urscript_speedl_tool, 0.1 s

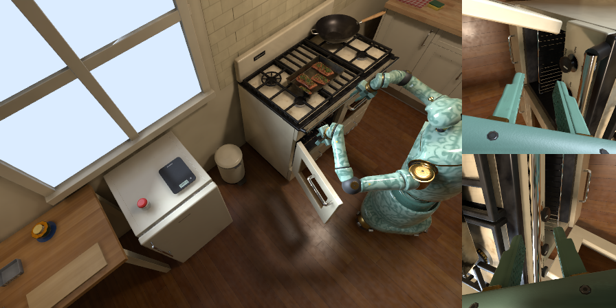R 626 1226 1091, -36 88 29, 70 47 -54, 35. L 384 1287 839, -14 91 40, -35 -42 84, 35. Base. Camera 2218, -11 85 51, 99 13 0

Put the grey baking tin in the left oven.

speedl(in_tool([-0.100, -0.205, -0.006, -0.26, 0.02, -0.09]), a=5) # right
rq_move(174) # right
speedl(in_tool([-0.140, 0.163, -0.063, 0.06, 0.29, -0.60]), a=5) # left
rq_move(174) # left
set_base([0.000, 0.000, 0.00])
